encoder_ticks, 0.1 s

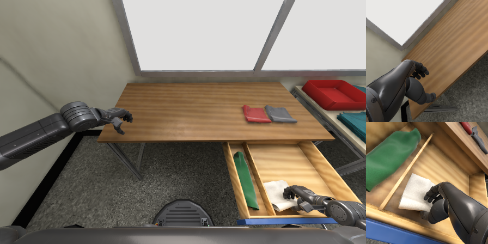R joints -61 50 30 108 57 -39 1, 162 -505 765, -22 2 -97, 97 -8 -22, 31, tips 15 24 124, 21 70 125, 4 70 125, -13 70 122, -28 72 109. L joints 50 71 -56 124 50 -61 44, 439 271 994, 8 -2 -100, -97 21 -8, 56, tips 15 -11 125, 21 -82 125, 4 -83 126, -13 -83 121, -27 -85 109. Torso joints 357. Base. Head 0 49. Camera 70 -1 1446, 66 0 -75, 0 -100 0
1355,2614,2386,3282,2699,1604,2059,31,15,24,124,21,70,125,4,70,125,-13,70,122,-28,72,109,2618,2855,1412,3461,2615,1359,2545,56,15,-11,125,21,-82,125,4,-83,126,-13,-83,121,-27,-85,109,357,0,0,2048,2047,2601

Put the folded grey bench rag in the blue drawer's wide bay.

1369,2609,2389,3284,2695,1557,2056,31,15,23,124,21,70,125,4,70,125,-12,69,122,-28,71,109,2616,2854,1411,3460,2613,1360,2546,56,15,-11,125,21,-82,125,4,-83,126,-13,-83,121,-27,-85,109,358,0,0,2048,2047,2601
